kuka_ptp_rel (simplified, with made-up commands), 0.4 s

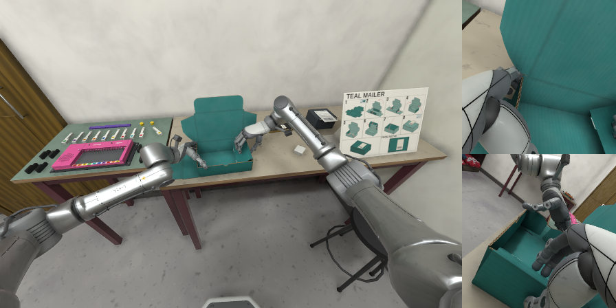R joints 53 29 -27 73 95 -85 -61, 696 -98 916, -3 25 -97, -13 96 25, 37, tips 15 27 134, 25 80 135, 7 80 135, -11 76 131. L joints 37 47 -52 111 31 -44 114, 674 84 913, 10 -82 -56, -93 -27 24, 104, tips 6 40 114, 25 -142 112, 7 -143 112, -11 -143 108. Torso joints 720. Base. Camera 138 -3 1424, 73 -3 -69, -5 -100 0

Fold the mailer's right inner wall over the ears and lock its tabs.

R: PTP_REL {A1 0.53, A2 0.02, A3 -3.59, A4 -0.07, A5 -4.70, A6 0.02, A7 1.05}
R: GRIP(32.6)
R: SET_thumb({thumb_x 0.9, thumb_y 3.7, thumb_z 0.0})
R: SET_index({index_x -0.1, index_y 0.9, index_z 0.1})
R: SET_ring({ring_x 0.0, ring_y 2.8, ring_z 0.0})
L: PTP_REL {A1 -0.37, A2 -0.25, A3 0.12, A4 0.00, A5 -1.16, A6 -0.22, A7 0.15}
